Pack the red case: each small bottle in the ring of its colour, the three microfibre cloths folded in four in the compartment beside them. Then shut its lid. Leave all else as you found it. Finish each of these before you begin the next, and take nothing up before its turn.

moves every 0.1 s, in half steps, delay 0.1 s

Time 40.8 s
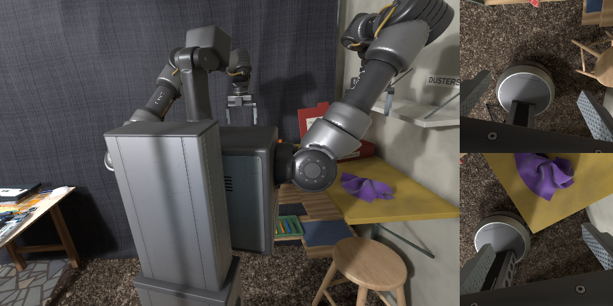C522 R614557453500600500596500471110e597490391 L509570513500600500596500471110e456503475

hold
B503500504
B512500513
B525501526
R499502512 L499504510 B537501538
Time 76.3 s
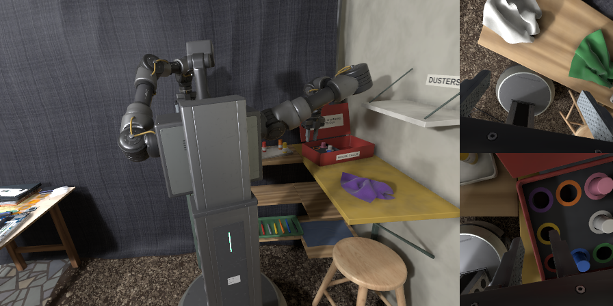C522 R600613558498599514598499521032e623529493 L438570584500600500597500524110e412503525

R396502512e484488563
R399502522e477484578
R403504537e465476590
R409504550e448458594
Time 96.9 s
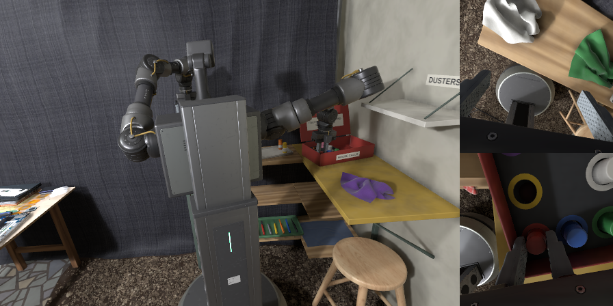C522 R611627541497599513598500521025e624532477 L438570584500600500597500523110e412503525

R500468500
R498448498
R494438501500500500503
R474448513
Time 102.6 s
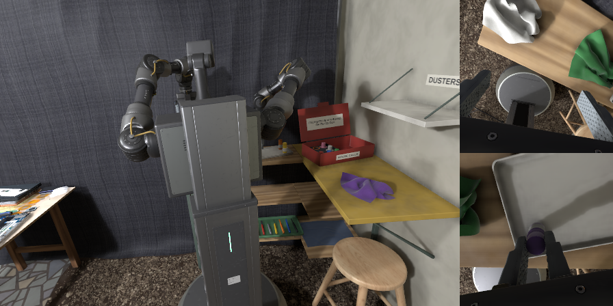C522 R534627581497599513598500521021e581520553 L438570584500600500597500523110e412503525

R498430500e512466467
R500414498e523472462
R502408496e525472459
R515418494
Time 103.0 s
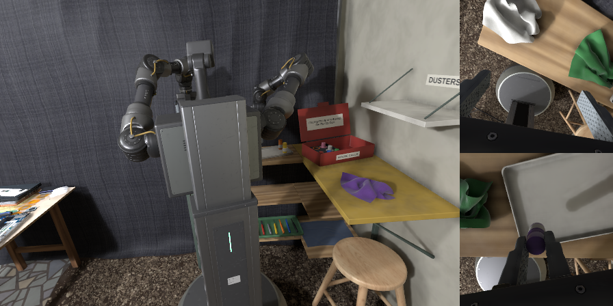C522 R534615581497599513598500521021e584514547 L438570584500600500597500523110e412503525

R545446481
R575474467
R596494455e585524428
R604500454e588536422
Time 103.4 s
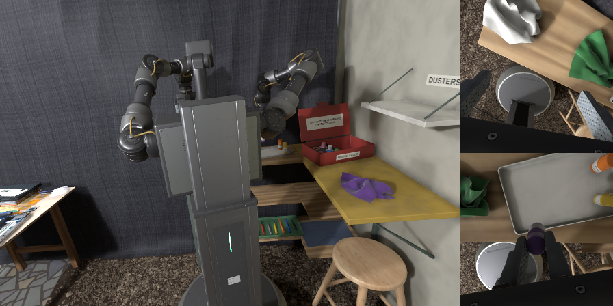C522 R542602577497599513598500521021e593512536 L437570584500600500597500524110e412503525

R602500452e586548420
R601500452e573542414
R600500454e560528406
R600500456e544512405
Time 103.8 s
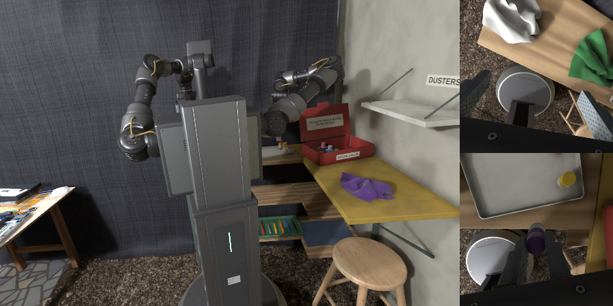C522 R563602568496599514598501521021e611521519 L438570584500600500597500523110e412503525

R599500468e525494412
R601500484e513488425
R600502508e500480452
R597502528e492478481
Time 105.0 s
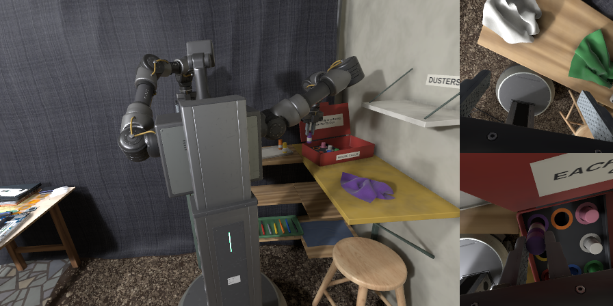C522 R605607570497599513598500521021e618522502 L438570584500600500597500523110e412503525

hold
R500508500
R500518498
R500530498
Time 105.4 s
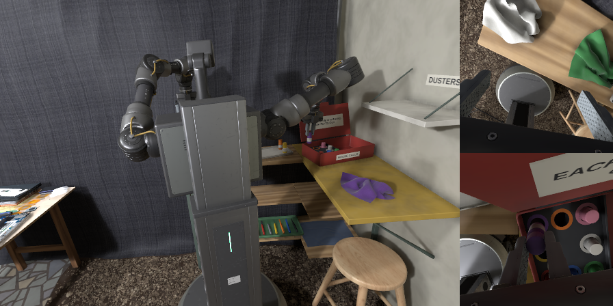C522 R605609570497599513598500521021e618523502 L438570584500600500597500523110e412503525

R502536498
R500536500
R500530500
R498526498
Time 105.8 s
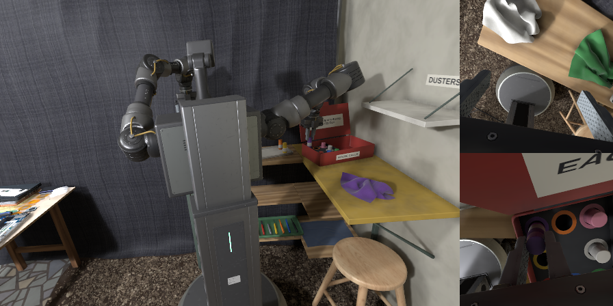C522 R605616570497599513598500521021e620527504 L438570584500600500597500523110e412503525

R500524498
R500524500
R500526500
R500526500
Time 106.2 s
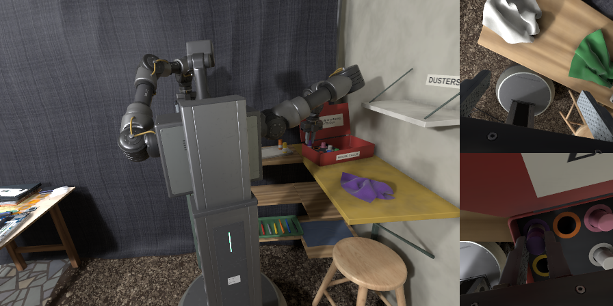C522 R605621570497599513598500521021e621531505 L438570584500600500597500523110e412503525

R500526500
R500520500
R500514500
hold
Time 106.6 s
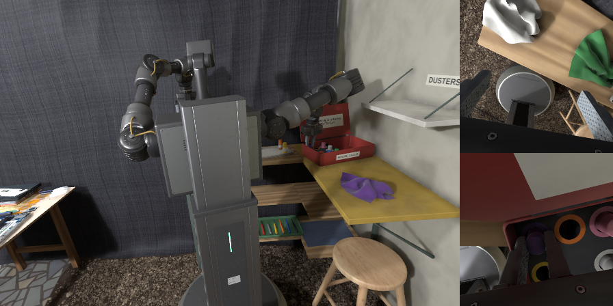C522 R605626570497599513598500521021e622534506 L438570584500600500597500523110e412503525

hold
R500500500
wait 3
R500500500500500500510
R500500500500500500504
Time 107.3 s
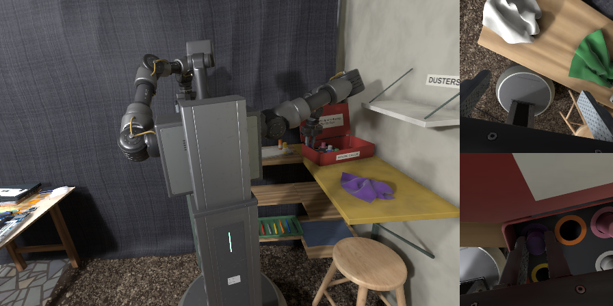C522 R605626570497599513598500521021e622535506 L438570584500600500597500523110e412503525

hold
hold
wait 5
R498500498
hold
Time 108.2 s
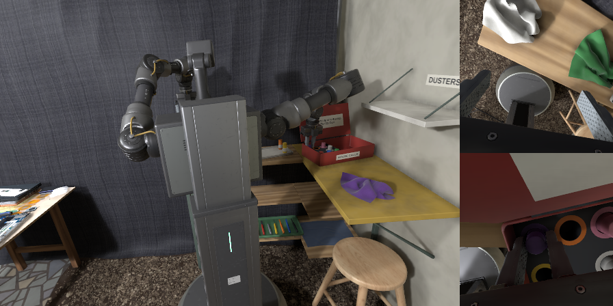C522 R605626570497599513598500521025e622535506 L438570584500600500597500523110e412503525

hold
hold
R500486500
R498470500
R498450500
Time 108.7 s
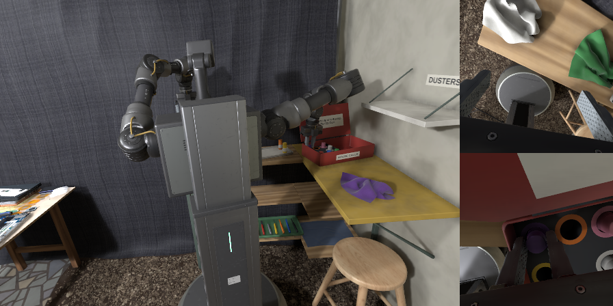C522 R605626570497599513598500521025e622534506 L438570584500600500597500523110e412503525

R496440498500500500503
R479446493
R453464488500500500506
R429482483
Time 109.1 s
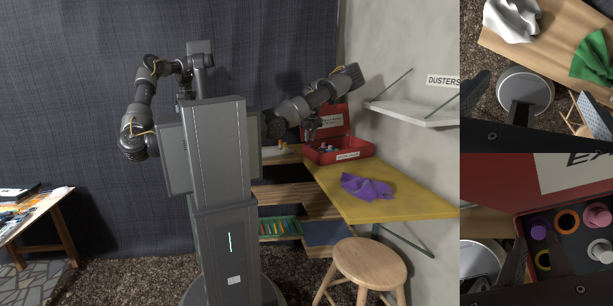C522 R603615569497599513598500521029e620528503 L438570584500600500597500523110e412503525

R414492480500500500503e488484515
R408498479
R411500485
R427502505
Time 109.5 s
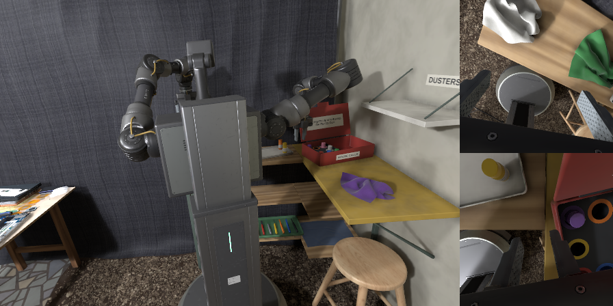C522 R587613565498599513598500521034e618524506 L438570584500600500597500523110e412503525

R447504526
R466508550
R479512570
R490512581
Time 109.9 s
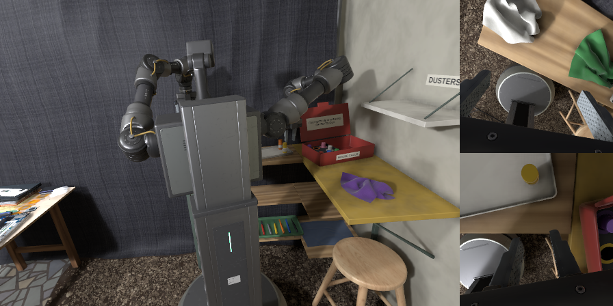C522 R576614570498599513598500521034e613521516 L438570584500600500597500523110e412503525

R494512582
R496508568
R498506550
R499502526
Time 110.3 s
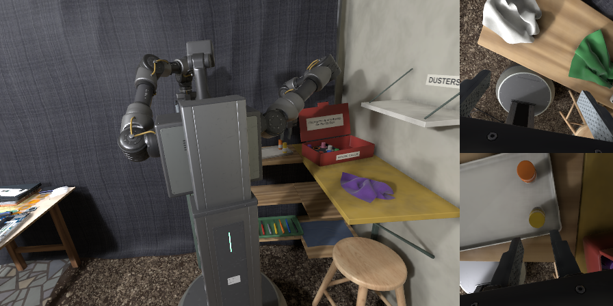C522 R574616585497599513598500521034e605519529 L438570584500600500597500523110e412503525

hold
hold
R500500500
hold
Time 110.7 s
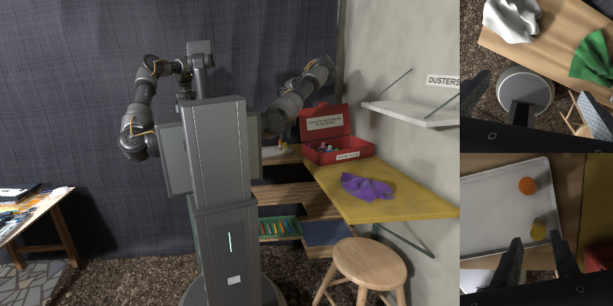C522 R574616589497599513598500521034e603519531 L438570584500600500597500523110e412503525

R500510500
R502528500
R502546500
R502552500
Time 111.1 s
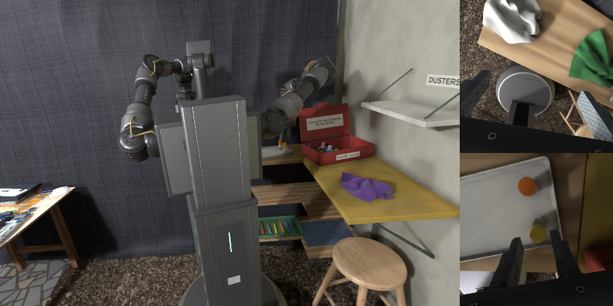C522 R574619589497599513598500521034e604521532 L438570584500600500597500524110e412503525

R500540500
R500520500
hold
hold
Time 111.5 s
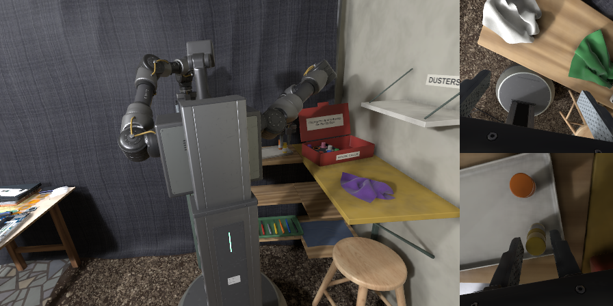C522 R574627589497599513598500521034e604525535 L438570584500600500597500523110e412503525

hold
R500500500500500500479
hold
hold
hold
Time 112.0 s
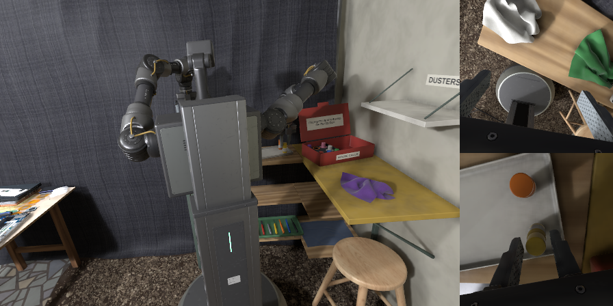C522 R574627589497599513598500521032e604525535 L438570584500600500597500523110e412503525

hold
hold
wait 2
R500480500
R498460498
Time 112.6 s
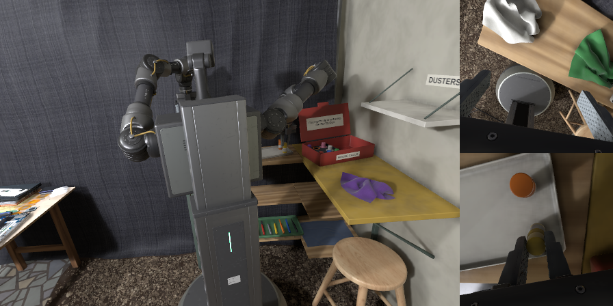C522 R574627589497599513598500521021e604525535 L438570584500600500597500523110e412503525

R495436489
R495422477
R494416469
R497424459
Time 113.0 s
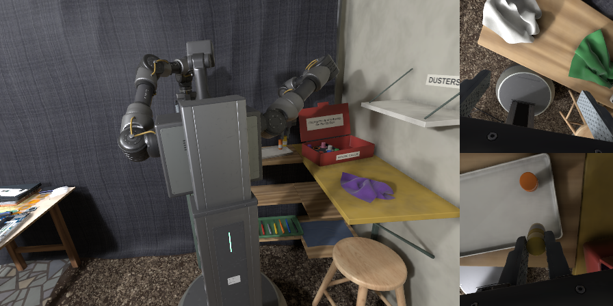C522 R573613586497599514598500521021e605519530 L438570584500600500597500523110e412503525

R505444442
R515464423
R529484413
R543494414
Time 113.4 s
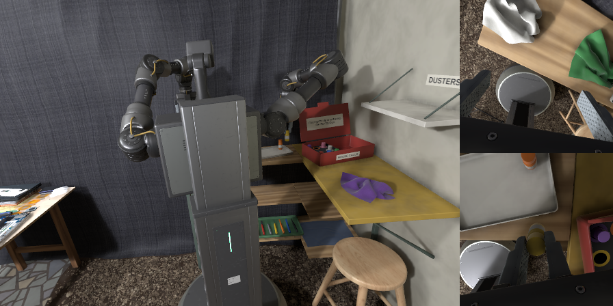C522 R575603574497599514598500521021e609515517 L438570584500600500597500523110e412503525

R561500429e542528416
R577502449e522502418
R593502463e511494425
R600500470e510500433
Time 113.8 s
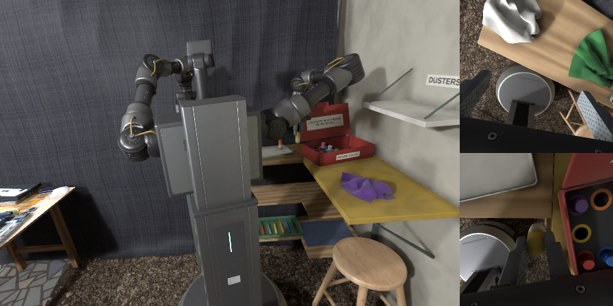C522 R588603561496599514598501521021e617520500 L438570584500600500597500523110e412503525

R598504474e508506447
R589512479
R556522487
R523526495
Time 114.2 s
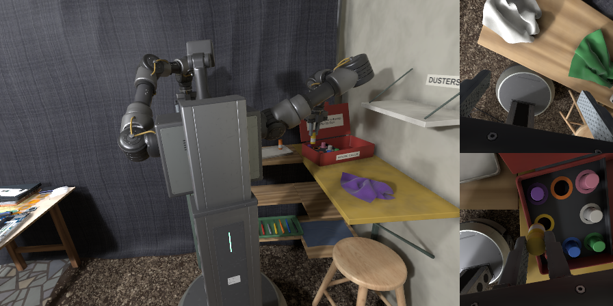C522 R607604556496599513598501521021e619521488 L438570584500600500597500523110e412503525

R502518500
hold
R500500500
hold
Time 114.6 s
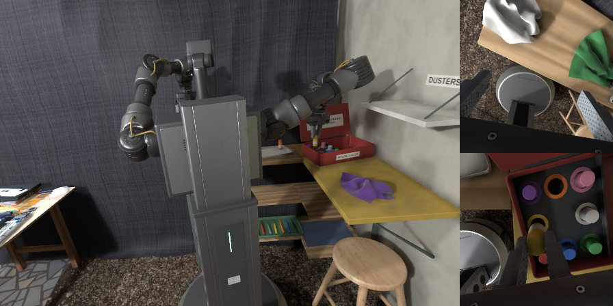C522 R608608556497599513598500521021e620523487 L438570584500600500597500523110e412503525

hold
R500508500
R498518498
R498530498
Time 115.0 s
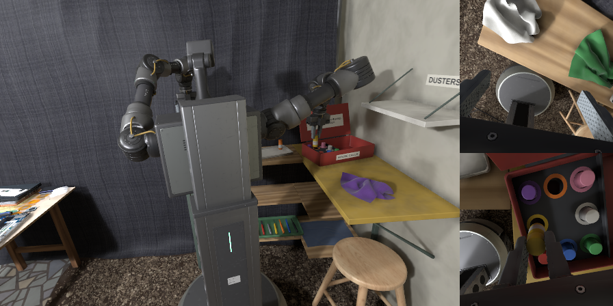C522 R608609556497599513598500521021e620523488 L438570584500600500597500523110e412503525

R500536498
R500536500
R500530500
R500526500
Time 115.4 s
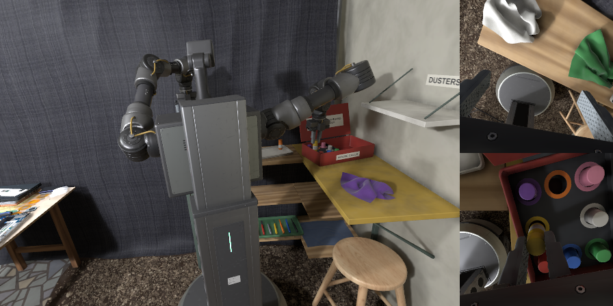C522 R608616555497599513598500521021e622526489 L438570584500600500597500523110e412503525

R500524500
R500526500
R498526500
R498526500
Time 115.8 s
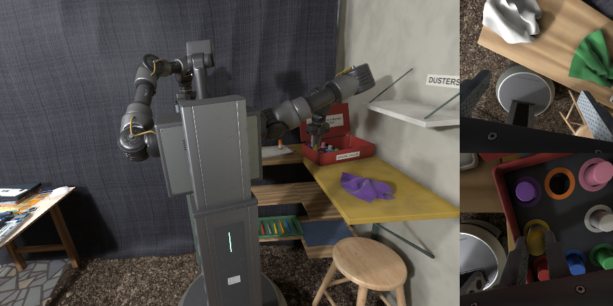C522 R608621555497599513598500521021e623529490 L438570584500600500597500523110e412503525

R500524500
R500520500
R500514498
hold
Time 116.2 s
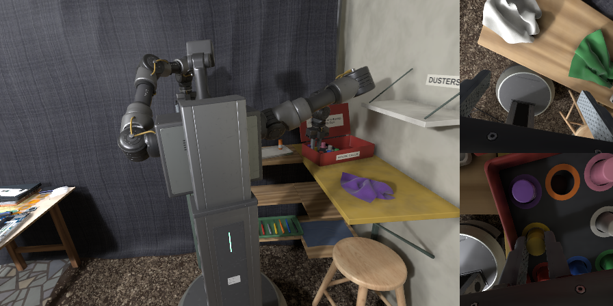C522 R608626555497599513598500521021e624532492 L438570584500600500597500523110e412503525

hold
R500500500
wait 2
R498500500500500500510
R498498500500500500504
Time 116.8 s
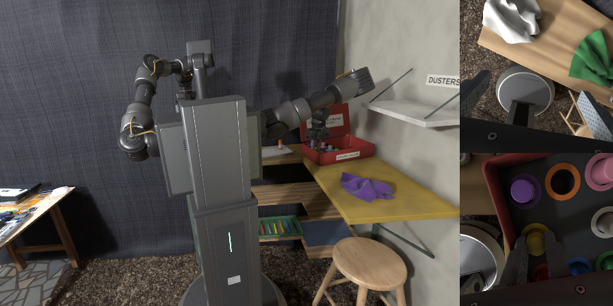C522 R608627555497599513598500521021e624532492 L438570584500600500597500523110e412503525

hold
hold
hold
hold
hold
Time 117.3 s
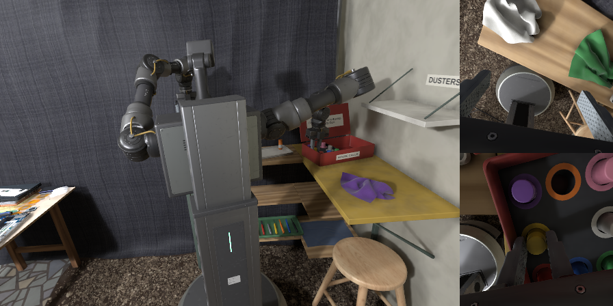C522 R608626555497599513598500521025e624532492 L438570584500600500597500523110e412503525

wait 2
R500484500
R500468500
R500446500
R492436499500500500503
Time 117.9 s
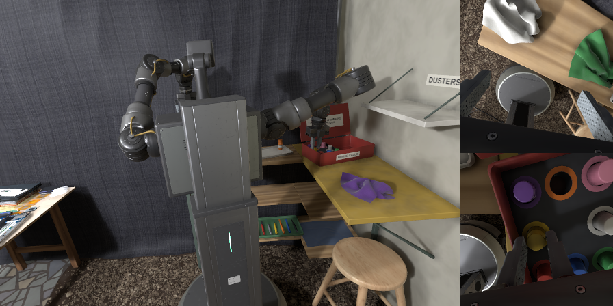C522 R608622555497599513598500521025e624531491 L438570584500600500597500523110e412503525

R465446506
R432470514500500500506
R409488521
R396496526498500500504
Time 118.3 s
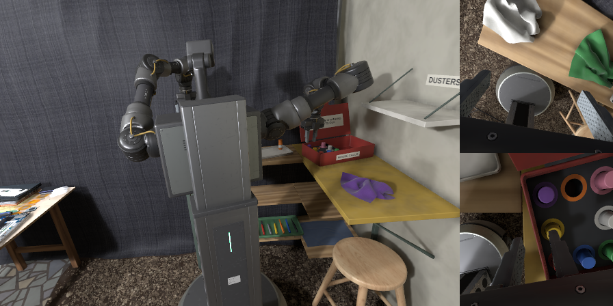C522 R599613557497599514598500521031e622527491 L438569584500600500597500524110e412503525

R398500528e488506581
R407500535e476488584
R428502550e464474582
R450504566e458470578
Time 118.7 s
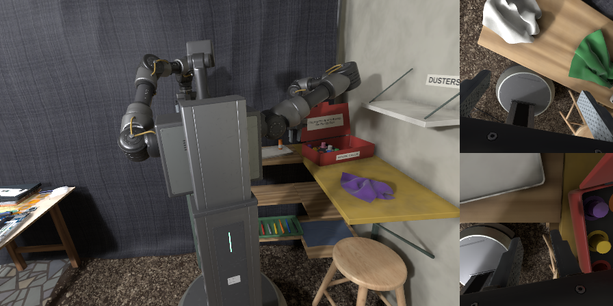C522 R580613563498599513598499521035e619527507 L438570584500600500597500523110e412503525

R468506583e455472575
R481508592e453476573
R488508597
R490506600
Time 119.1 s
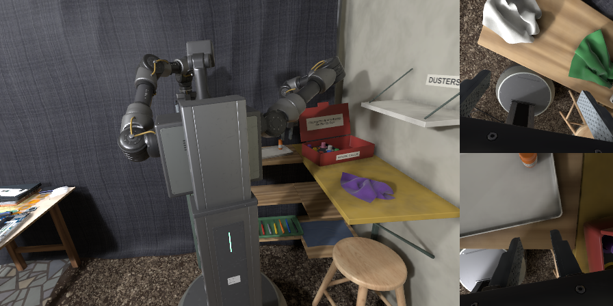C522 R573614580498599512598500521035e610521524 L438570584500600500597500523110e412503525

R490506600
R492506596
R494506580
R497502560
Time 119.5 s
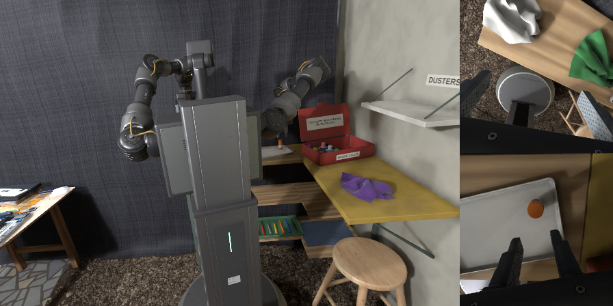C522 R571616599497599512598500521035e598520538 L438570584500600500597500523110e412503525

R498500532
hold
R502498502
hold
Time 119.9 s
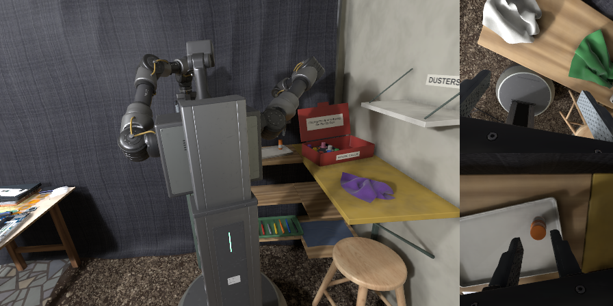C522 R570617605497599512598500521035e594520543 L438570584500600500597500523110e412503525

hold
hold
R500518500
R500538500
R502552500
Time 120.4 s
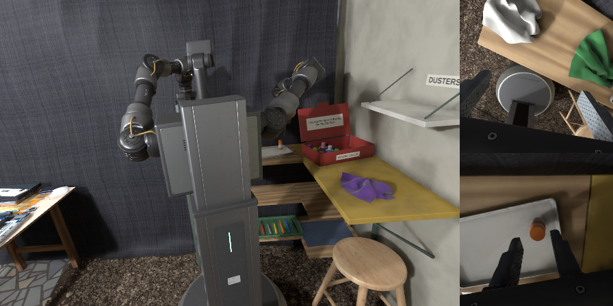C522 R570617605497599513598500521035e594521544 L438570584500600500597500523110e412503525

R500550502
R500530500
hold
hold
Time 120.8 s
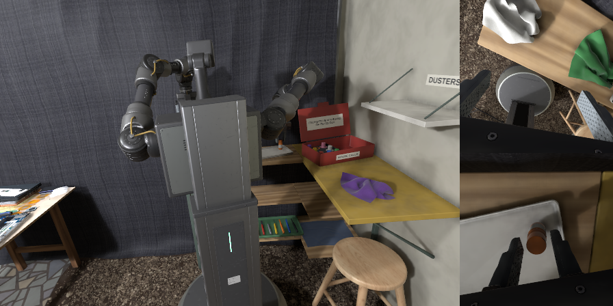C522 R571627605497599513598500521035e594525547 L438570584500600500597500523110e412503525

hold
R500500500
R500502500500500500478
R500500500
